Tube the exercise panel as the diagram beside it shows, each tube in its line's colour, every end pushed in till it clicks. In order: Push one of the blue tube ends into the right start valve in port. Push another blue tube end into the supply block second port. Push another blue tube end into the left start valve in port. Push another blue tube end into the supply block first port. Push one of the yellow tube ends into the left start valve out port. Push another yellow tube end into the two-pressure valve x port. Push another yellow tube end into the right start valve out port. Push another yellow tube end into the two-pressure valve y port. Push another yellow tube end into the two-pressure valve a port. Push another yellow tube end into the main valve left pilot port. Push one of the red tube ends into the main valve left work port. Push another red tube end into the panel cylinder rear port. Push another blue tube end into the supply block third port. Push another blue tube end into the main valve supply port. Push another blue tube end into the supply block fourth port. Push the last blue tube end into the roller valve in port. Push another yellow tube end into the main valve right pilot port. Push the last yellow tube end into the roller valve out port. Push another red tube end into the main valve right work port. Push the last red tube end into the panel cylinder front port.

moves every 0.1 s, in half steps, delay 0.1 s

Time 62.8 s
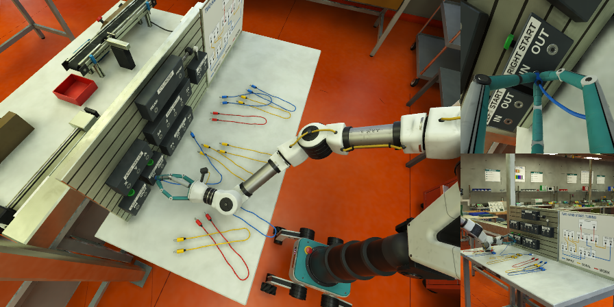C561 R434706337408514537513599495006t500492697i509506697m492506698e573660350

R502496497
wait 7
Rt500515494i481488491m520488491
Rt500504499i494497498m506497498
Rt500499500i501500500m499500500
Rt500499500i501501500m499500500
Rt500498500i501501500m499501500
Rt500498500i501501500m499501500
Rt500493500i506503500m494503500
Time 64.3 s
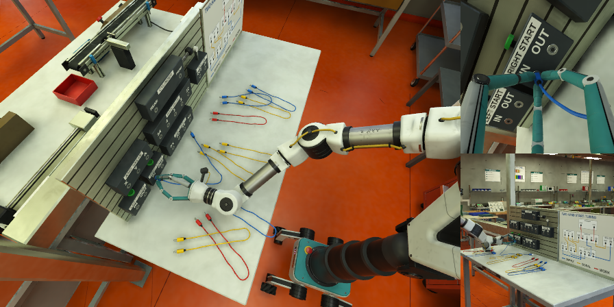C561 R434706337408514537513599495012t500489697i511508698m490507698e573660351

Rt500489502i508504501m491504501
Rt500490502i507503501m492504501
Ri505502501m495502501
Rt500497500
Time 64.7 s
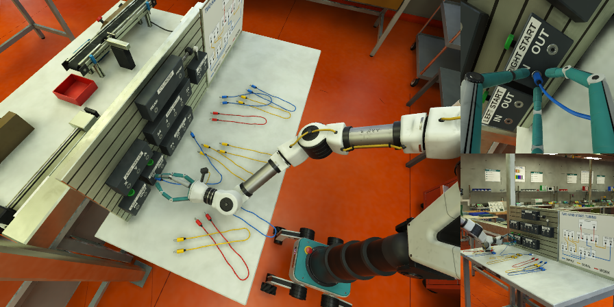C561 R434706337408514537513599495032t500478699i519511699m481512699e573660351

hold
R504496498t500499500
R516490494
R534484488m499500500
R557472482
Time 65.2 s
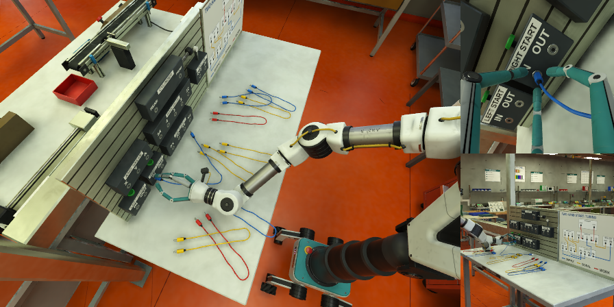C561 R435705336408514537513599495035t500476699i521512699m480512699e574660351

R580464482498504499500
R611466493493514493500
R631476514486526484500e557518555
R620482550479538477500
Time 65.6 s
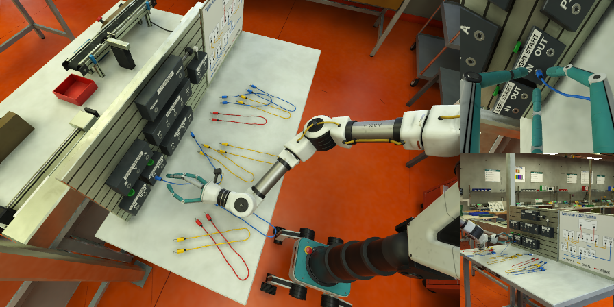C561 R450701335410518540515598491036t500476699i521512699m479512699e580662359

R595486582475546472500
R567490604473552468500
R551492613471554467500
R541492618469554466500
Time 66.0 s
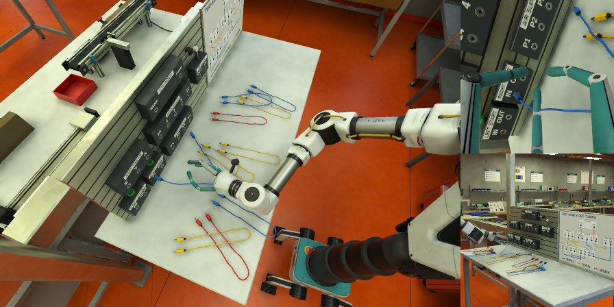C561 R467700349427538557526592472036t500476699i521512699m479512699e588663366

R529496623471552467500
R498514627473548468500
R467534623477542473500
R443548604481534478500
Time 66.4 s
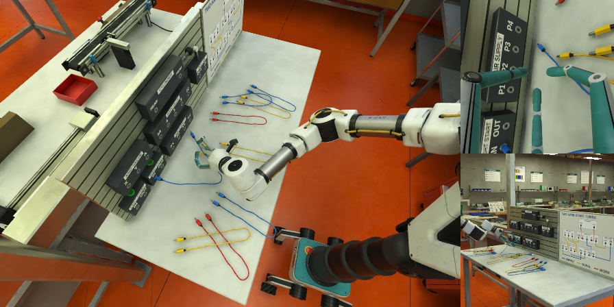C561 R472702371454560566530580448036t500476699i521512699m479512699e586661368

R437548581487524487500
R446538556491514492500
R459528538496508495500
R477514521
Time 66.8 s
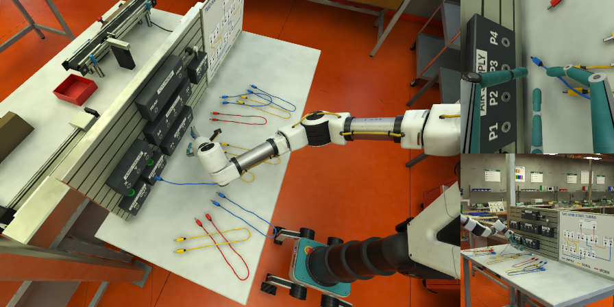C561 R463711386469569566529573438036t500476699i521512699m479512699e575656360

hold
hold
hold
R503496499
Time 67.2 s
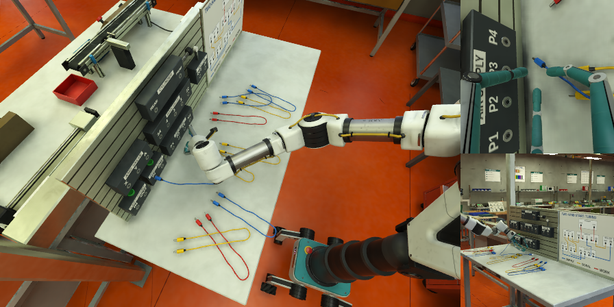C561 R461713388470569566529572437036t500476699i521512699m479512699e572654357

hold
hold
Re495490504
R500496496e490476515
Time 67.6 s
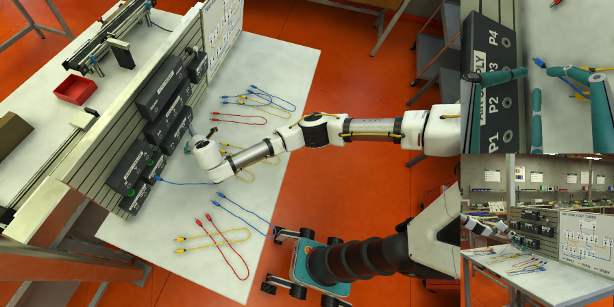C561 R461713388470569566529572437036t500476699i521512699m479512699e572654357

Re486460526
Re482450531
Re482444531
Re480440528
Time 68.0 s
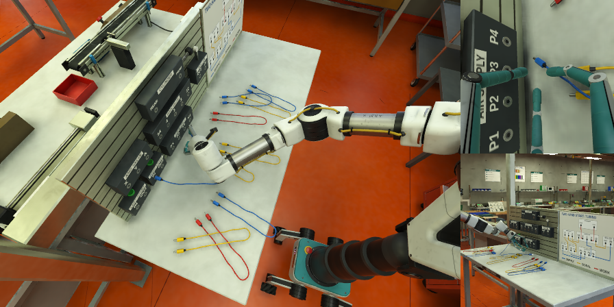C561 R461713388470569566529573438036t500476699i521512699m479512699e571649361

Re479440522
Re477438518
Re477436514
Re476436508
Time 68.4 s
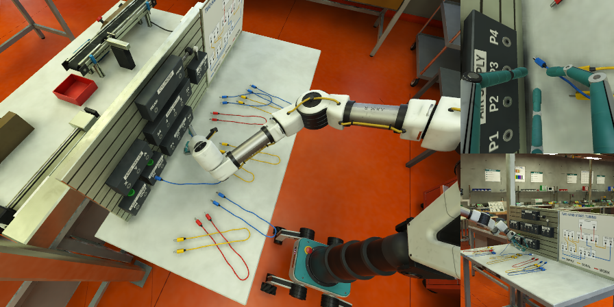C561 R461713388470569566528573438036t500476699i521512699m479512699e567639366

Re475436503
Re475436498
hold
Re489472495
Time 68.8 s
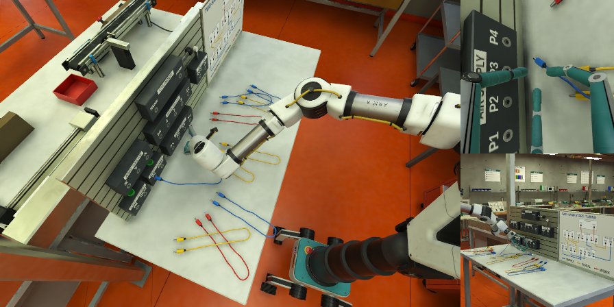C561 R461713388470569566529573438036t500476699i521512699m479512699e564628367

R501498498
hold
hold
hold
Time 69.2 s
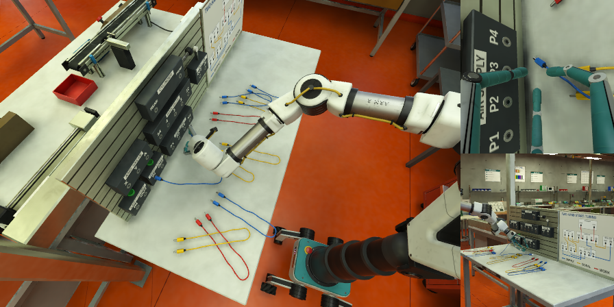C561 R461713388470569566529572437036t500476699i521512699m479512699e562624367

R503504514500496500500t500501500i499499500m502499500
R501512532498492499500t500504500i496498500m504498500
R501522550498488499500m504498500
R498528556498486499500t500504500i496498500m504498500
R497532546t500503499i496498499m505498499
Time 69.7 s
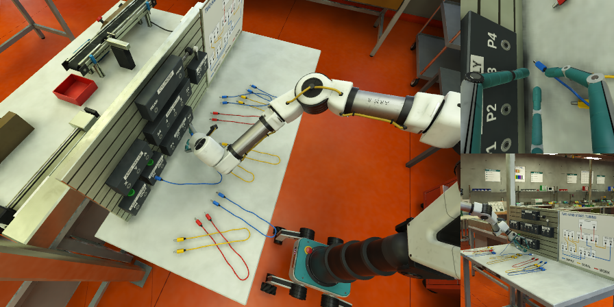C561 R461715392468570564531572438028t500479699i518510699m482510699e564625369

R496534528500492500500t500511497i487492495m514492495
R497528512t500501500i498499500m502499500
R500522504t500505499i493496498m507496498
R500510500t500495502i507505503m492505503
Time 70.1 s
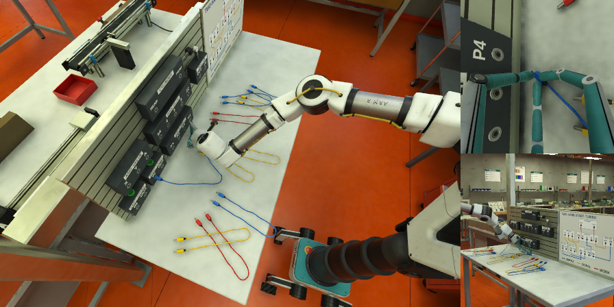C561 R460721399465570562535571439009t500487697i509505696m492504697e566628370

Ri507505502m493505502
R502502497i508506504m492507503
R502500497i505504502m495505502
Rm495505502
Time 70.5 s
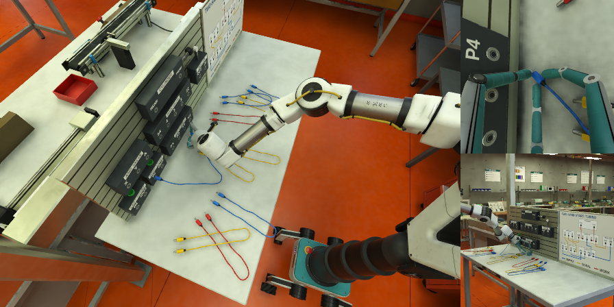C561 R460722399465570562535572439020t500482699i514507699m486507699e565629369

hold
Rt500505500i480490492m520490492
hold
Rm517491493
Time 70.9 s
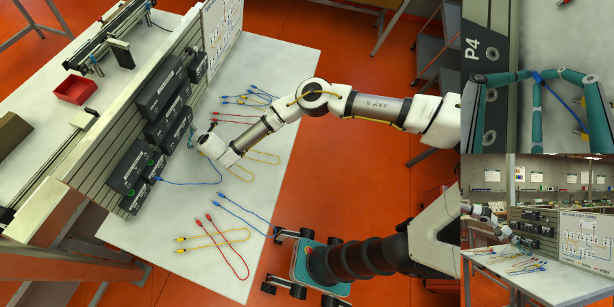C561 R460723399465570562535571439013t500485699i511504698m489504698e566629369

Ri485499495m515498495
Rt500502500m514499495
Rt500503500
hold
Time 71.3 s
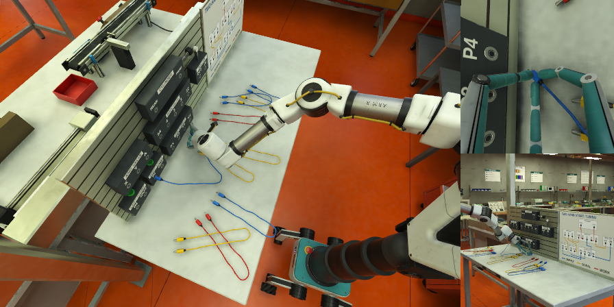C561 R460723399465570562535571439011t500487700i511502697m489502697e566629369

hold
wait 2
R512488493
R525476487
R542458475502496501500
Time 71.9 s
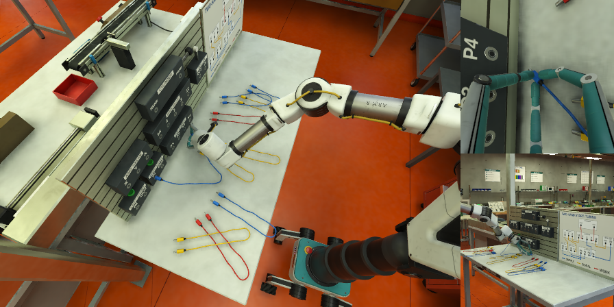C561 R460723399465570562535571439011t500488700i511503697m489503697e566629370

R554442463502486501500e539448570
R557432448500470500500
R551432442500456500500
R535448442498446499500t500498500
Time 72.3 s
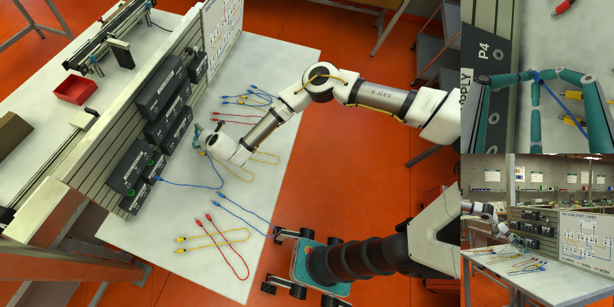C561 R467715393460569560539572442010t500488700i510503697m489503697e572622380

R513466446498442499500t500497499
R492478452500440500500t500496499
R479480458500440500500t500499500
R467478470500448500500t500501500
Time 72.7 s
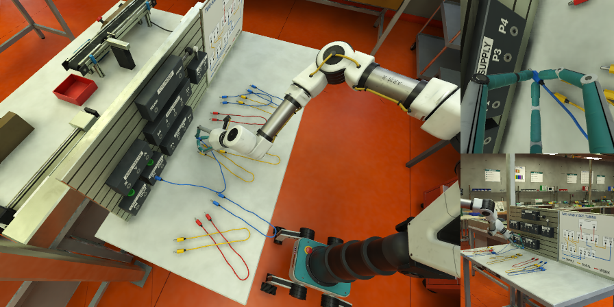C561 R469708383443570544555572457011t500485699i510503697m490502697e581615391

R459476483500460500500
R456484495500474500500
R460490503
R476496504
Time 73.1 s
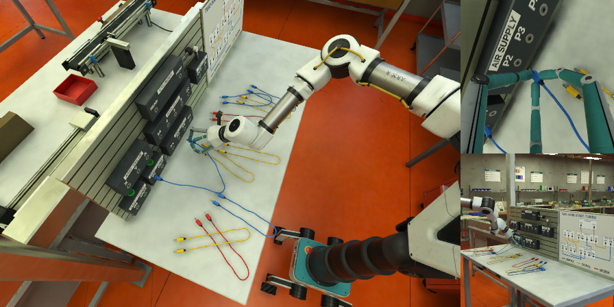C561 R462705379434570528564572473011t500486699i510503697m490502697e583612393

hold
hold
R501496498
hold
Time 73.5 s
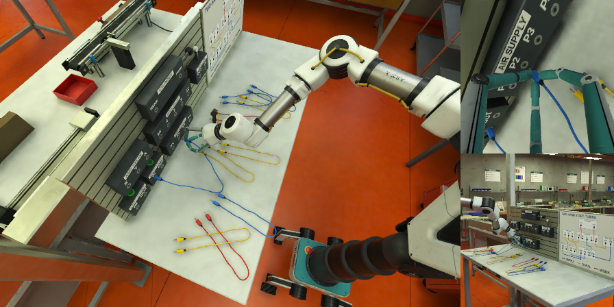C561 R459704380434570527565572474011t500486699i510504697m490502697e582612392

R501498498
R498498499501498503500
R495496504503492507500
R491496506502490508500
R487494509
R485494505
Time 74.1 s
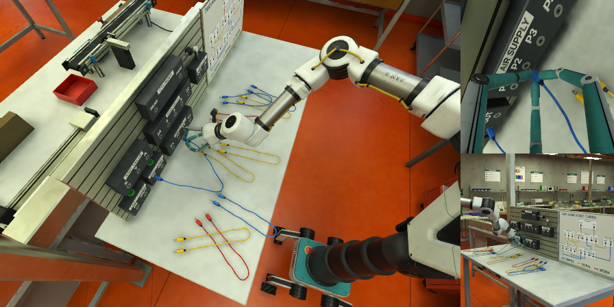C561 R458704380431568525564573477011t500486699i510504697m490502697e583613393

R483492504
R485494502
R486492503e486494491
R488494504502500501500
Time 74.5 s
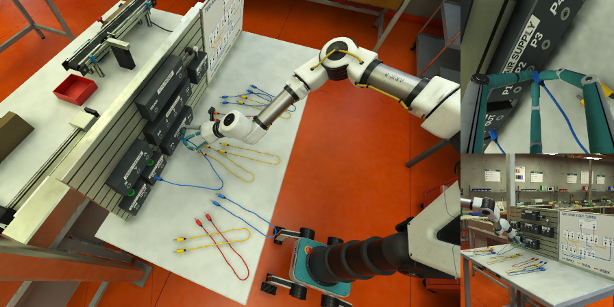C561 R455704381430567524563574478011t500486699i509506697m490502697e582613392

hold
hold
hold
hold
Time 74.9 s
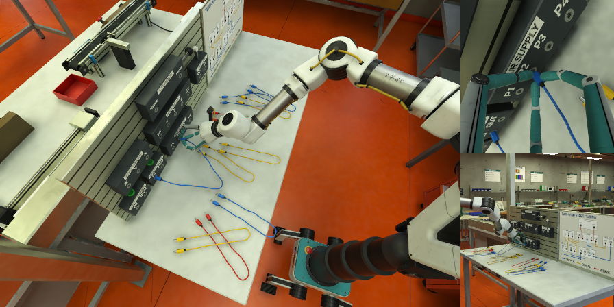C561 R454703382430567524563574478011t500486699i509507697m490502696e581612392

Ri482488491m520492491
hold
Rm520493492
Ri482492492m519497493
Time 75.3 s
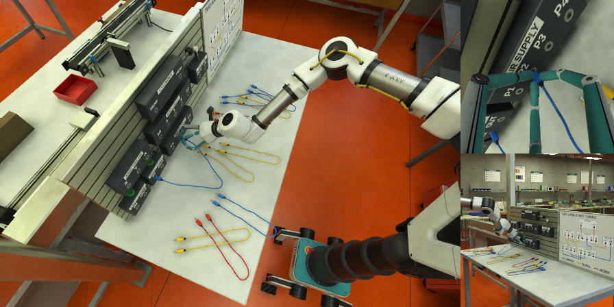C561 R454704382430567524563574478010t500486699i509504696m490499695e581612392

Ri482492493
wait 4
R499498502
R502500501
R502502501
R499502502
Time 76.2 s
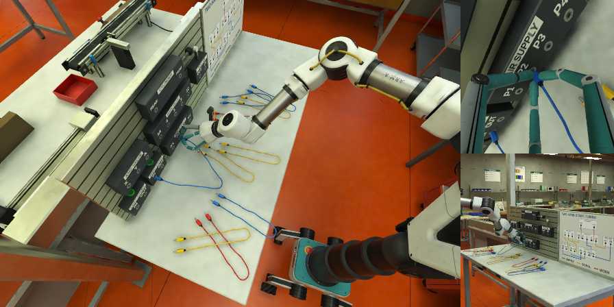C561 R454704382430567524563574479010t500486699i509504696m490499695e581613392

R495502504
R490500505
R487498506
R484498506t500501501
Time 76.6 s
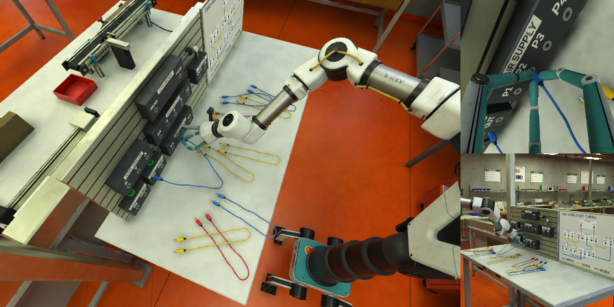C561 R454705382430567524563574479010t500486699i509504697m491499695e581613391

R487496506t500502501
Rt500503501
Ri482489492
Rt500503500
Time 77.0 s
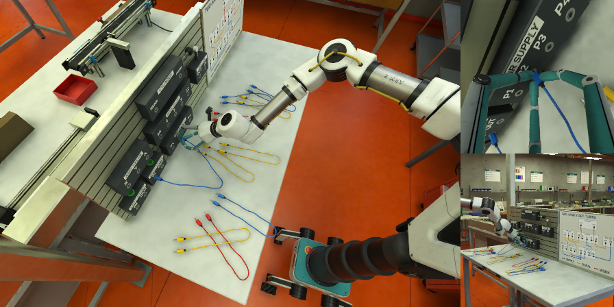C561 R453705382430567524563574478010t500487700i509506697m490499695e580613391

Rt500502499
hold
R495498504501502503500t500499500i491494497m510498497
R499500502503502507500t500500501i500500501m500500501
R503504499507502519500t500499500i501500500m499501500
R507510497514504535500t500498500i501501500m499501500
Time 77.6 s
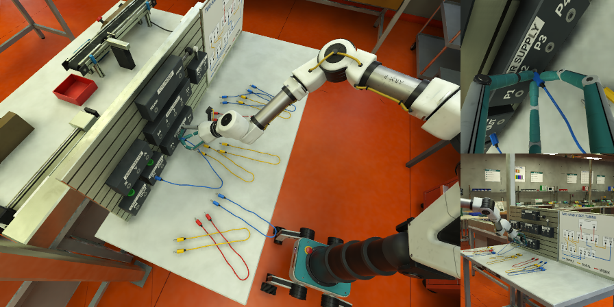C561 R453704382429566524562575478011t500487700i510507697m490499695e581614391

R515516495519506552500t500496500i501501499m499501499
R519518493523506564500m499501500
R518520490524506567500t500497501m499502500
R516520489520504562500t500499500i499499500e517604459
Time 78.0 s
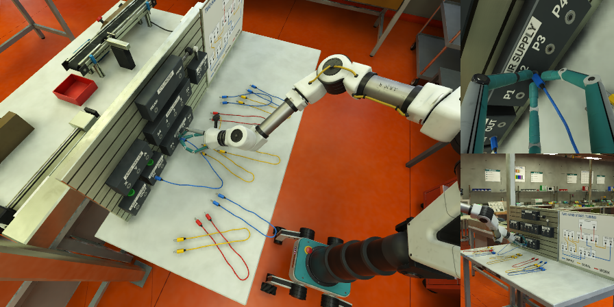C561 R453705383416545532542590485015t500484700i511508697m487500695e586630391

R512514489515502547500i498498500
R508506491508500529500
hold
Ri499500500m501500500
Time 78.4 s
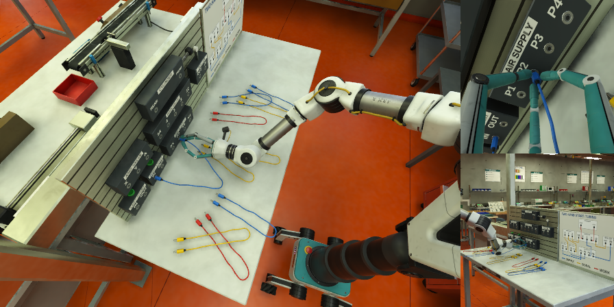C561 R454706382408516537514599494015t500483700i510506697m487502695e588644385

R502496497
R502496497502500501500m501499500
hold
hold
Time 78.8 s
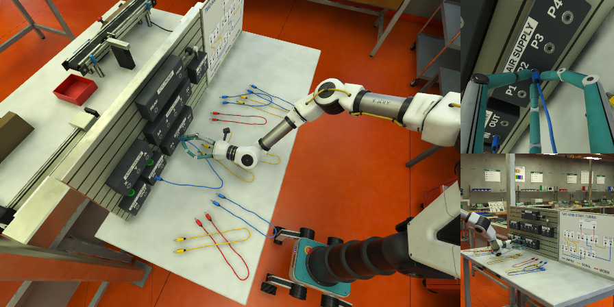C561 R454706382408514537512599494015t500483700i510507697m487502696e588644384

Rt500505499i503501502m498507504
Rt500507499i501499502m503505504
Ri500499502m501504503
R501496498501500498500t500499500i497498501m504499501
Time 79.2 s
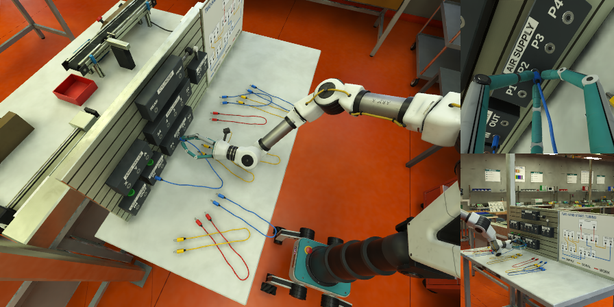C561 R454706382408513537512599495014t500488700i512507699m487507699e588644384

R498496499t500503499i498499499m503498499
R496496500t500510497i490495496m511494496
R490494501t500515495i485491493m516490493
R486494503t500514495i484491493m516490493
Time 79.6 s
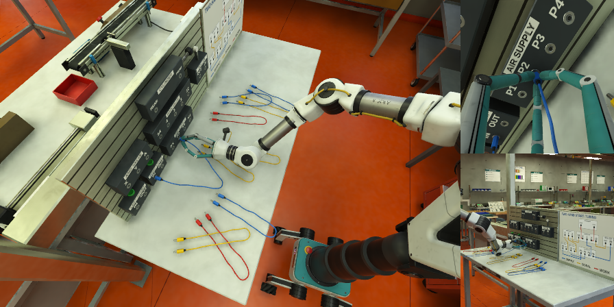C561 R454706382408514537513599495009t500490699i509505699m491506699e588644384

R480494506t500514494i482490492m517488492
R475494510t500515494i480488491m519487491
R472494511t500518493i477486489m523485488
R469496511t500521492i474484487m527483486
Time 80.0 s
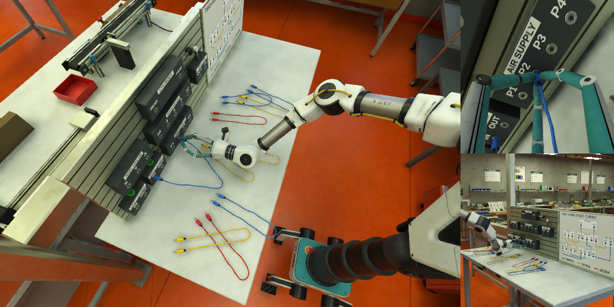C561 R453706382408514537513599495007t500492697i508506698m491506698e587644384

Rt500522491i472483486m529482485
R481496507i472483485
R491496504
R503498499
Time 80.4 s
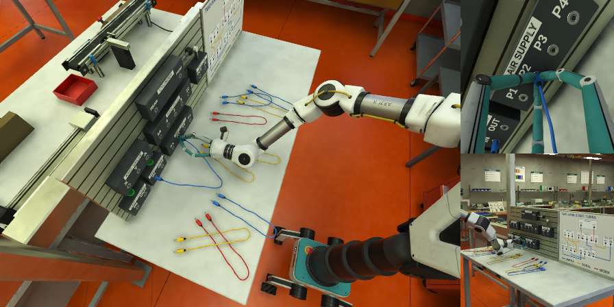C561 R452706383408514537513599495006t500492697i508506698m492506698e586644383

R507498497
R509498496
hold
R508498495
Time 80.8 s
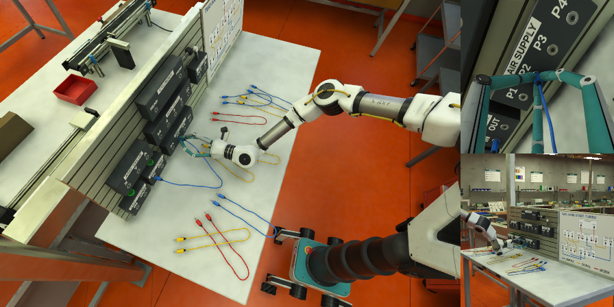C561 R452706382408514537513599495006t500492697i508505698m492506698e587644384

hold
hold
R502496497
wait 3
R502496497
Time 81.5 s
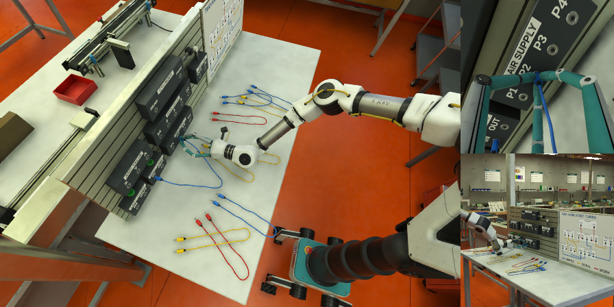C561 R452706382408514537513599495006t500492697i508505698m492506698e587644384

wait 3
Ri473484486m528483485
Rt500511496i487492494m514492494
Rt500499500i500500501m500500501
Ri501500500m499500500
Rt500498500i501500500m499500500
Rt500498500i501501499m499501499
Rt500497500i502501500m498501500
Rt500490501i508505500m491504500
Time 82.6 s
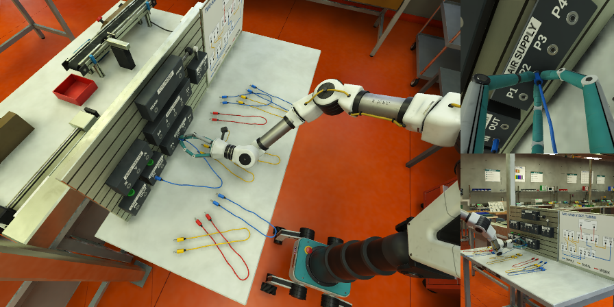C561 R452706382408514537513599495012t500489698i511507698m490508699e587644384

Rt500489501i509505501m490504501
hold
Rt500496501
hold
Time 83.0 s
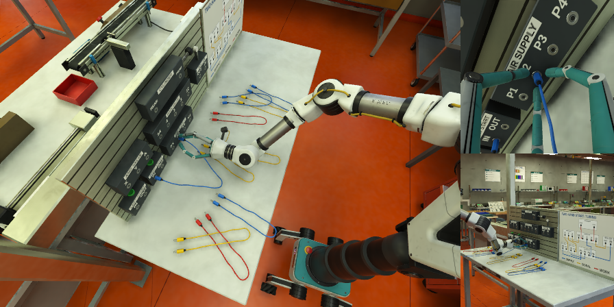C561 R452706382408514537513599495033t500478699i520512699m480512699e587644384

Ri501500500
R516490494
R536480485
R563468469499502497500
R581460447495504492500
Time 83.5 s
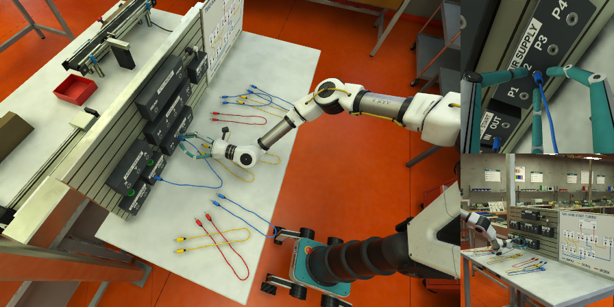C561 R454705382408514537513599495035t500476700i521512699m480512700e589644385

R583462432490510486500e532480535
R574470424487514480500
R557482429487514480500
R542490441490512482500
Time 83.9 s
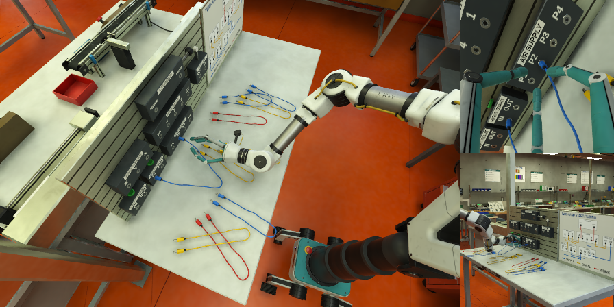C561 R467699372411522540520597489035t500476700i521512699m479512700e595641391

R527494461494508487500
hold
hold
hold
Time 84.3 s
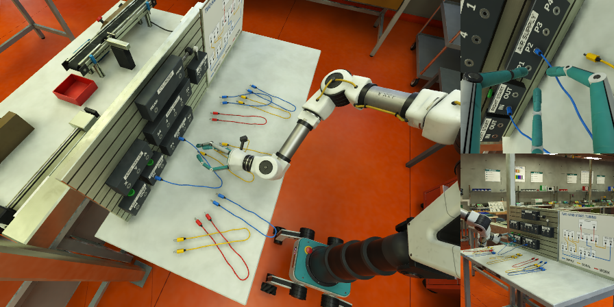C561 R473699365416532543528595483035t500476700i521512699m479512700e594641391

R501498498
hold
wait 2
B500504500
B501514500
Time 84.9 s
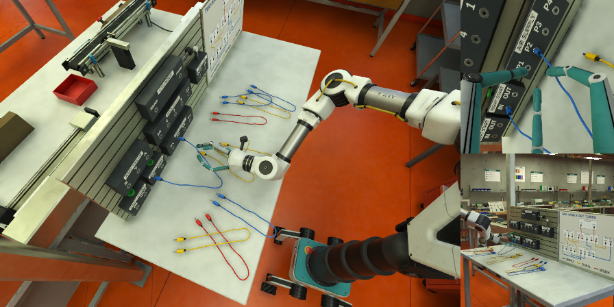C561 R473699365416532543528595483035t500476700i521512699m479512700e594641391

B502527500
B503541499
B503552499
B503560499
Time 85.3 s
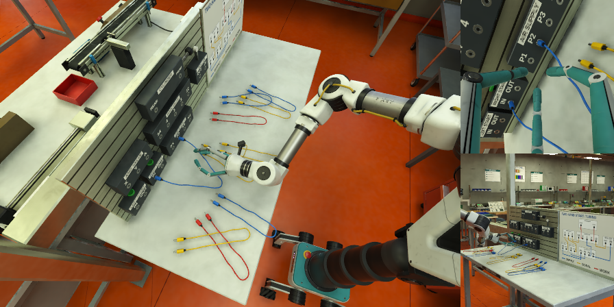C561 R470700357416532543527595483035t500476700i521512699m479512700e589641381

B504564499
B504565499
B504562499
B503557499
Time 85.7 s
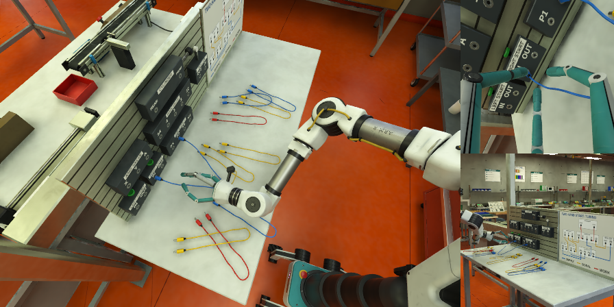C561 R460699331416532544528595483035t500476700i521512699m479512700e579641357

B503548500
B502538500
B501525500
B501512500
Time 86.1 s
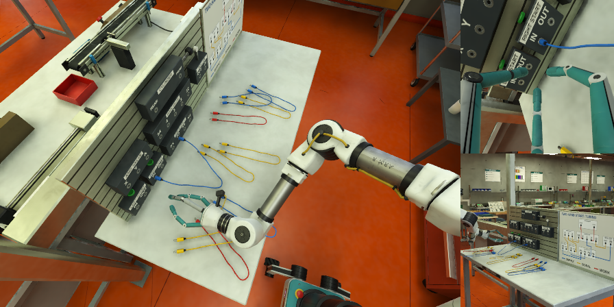C561 R452699312416532544528595484035t500476700i521512699m479512700e573641338

hold
hold
hold
hold
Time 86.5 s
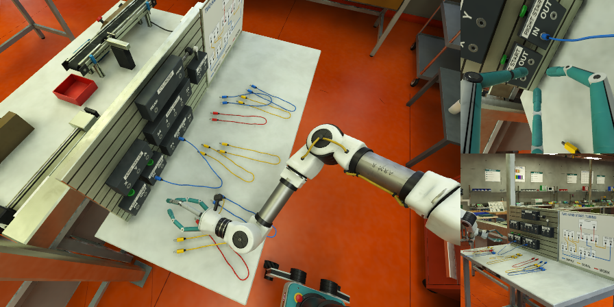C561 R451699311416532544528595483035t500476700i521512699m479512700e573640336

hold
R524502489497504493500 B500500500
R551510490492508486500
R590518493488514478500
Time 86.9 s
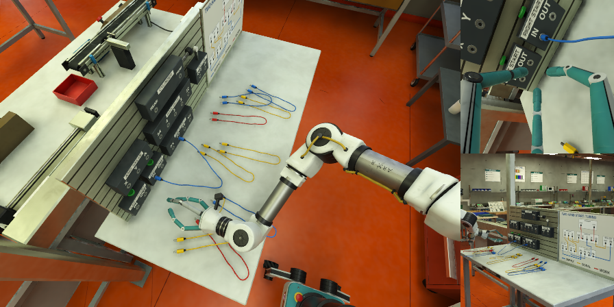C561 R452700310417533544528594482035t500476700i521512699m479512700e572641336

R615524495482520472500
R633530492481524467500e543498525
R639532491479524463500e542494524
R630530490481522467500e537494521
